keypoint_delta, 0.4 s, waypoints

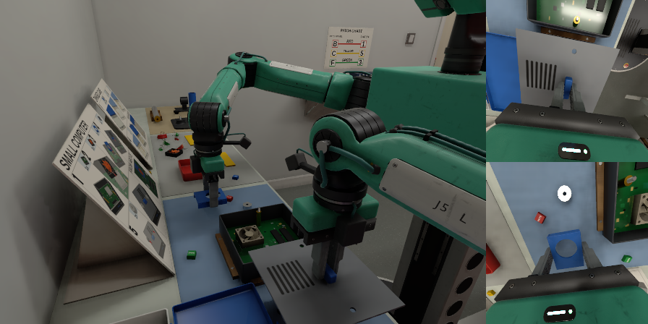R -79 379 644, 0 100 0, 34 0 -94, 57. L 131 322 337, 0 100 0, 94 0 33, 13. Base. Camera 430, 1 40 92, 100 -1 0

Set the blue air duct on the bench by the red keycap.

R500538501501500495498500504 L500499500488501495512501504 B500500500
